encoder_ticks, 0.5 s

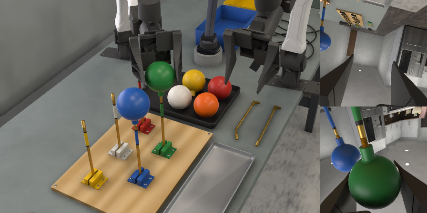R joints 38 17 99 -27 98 0, 538 42 256, 87 50 0, -50 87 0, 75. L joints 9 -6 102 18 91 1, 501 231 266, 91 -13 -40, 14 99 -1, 75. Camera 1339 393 842, -73 -32 -60, -37 93 -4
2479,2246,3180,1740,3161,2048,75,2151,1977,3203,2258,3078,2060,75

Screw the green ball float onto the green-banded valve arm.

2479,2186,3263,1710,3141,2049,75,2151,1977,3203,2258,3078,2060,75
